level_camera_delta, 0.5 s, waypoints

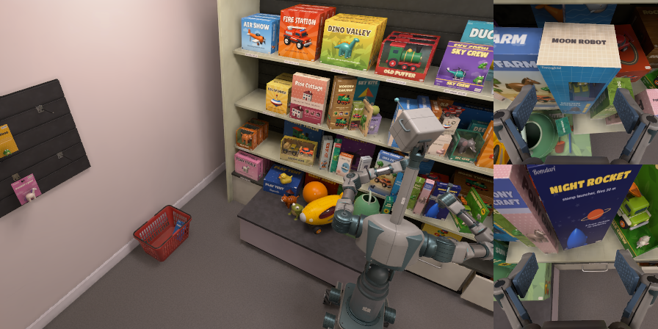R 1191 1289 1396, 40 65 64, 85 -1 -53, 96. L 1043 1185 1602, 49 58 65, 80 0 -60, 96. Base. Camera 2153, 0 59 81, 100 0 0

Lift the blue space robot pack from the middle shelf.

R500500500 L526525530501500500500
